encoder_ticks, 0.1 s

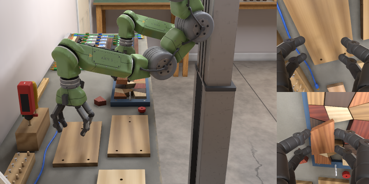R joints -4 -58 40 124 140 124 -39, 252 -172 77, 11 6 -99, -99 -1 -11, 40, tips 19 -28 146, 18 27 146, -18 29 146, -18 -30 146. L joints 21 -32 66 75 54 -140 16, 395 318 90, 0 0 -100, -96 29 0, 65, tips 19 40 146, 18 -41 147, -18 -41 147, -18 41 147. Torso joints 802. Base. Camera 189 1386 679, -1 -92 -40, -100 1 0
1999,1394,2501,3456,3639,3456,1608,40,19,-28,146,18,27,146,-18,29,146,-18,-30,146,2285,1687,2799,2897,2660,458,2231,65,19,40,146,18,-41,147,-18,-41,147,-18,41,147,802,0,0,2048

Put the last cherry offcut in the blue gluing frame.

1993,1364,2445,3516,3674,3411,1736,25,19,-25,146,18,21,145,-18,21,145,-18,-21,145,2285,1687,2799,2897,2660,458,2231,65,19,40,146,18,-40,147,-18,-40,147,-18,40,147,802,0,0,2048
